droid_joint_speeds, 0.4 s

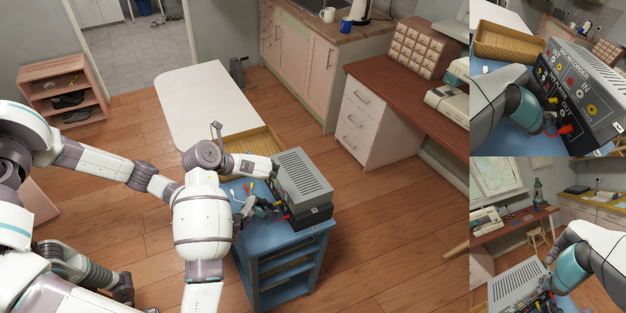R joints 70 38 -56 120 24 -93 119, 726 -73 401, 47 47 -75, 70 -71 0, 12, tips 21 35 153, 23 81 155, 9 54 93. L joints 47 9 -64 82 -24 -92 158, 776 -31 70, 80 -16 -58, -17 -99 4, 0, tips 22 -43 153, 24 -70 155, 9 -56 79. Torso joints 555. Base. Camera 455 -670 1113, 20 68 -71, 93 -35 -7

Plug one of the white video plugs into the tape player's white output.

[0.00, 0.00, 0.00, 0.00, 0.00, 0.00, 0.00, 0.90, 0.000, 0.000, 0.000, 0.000, 0.000, 0.000, 0.000, 0.000, 0.000, 0.04, -0.28, 0.09, -0.41, -0.09, -0.26, 0.25, 1.00, 0.003, 0.006, 0.005, 0.000, -0.007, 0.005, 0.000, 0.000, 0.000, 0.000, 0.000, 0.000, 0.000]
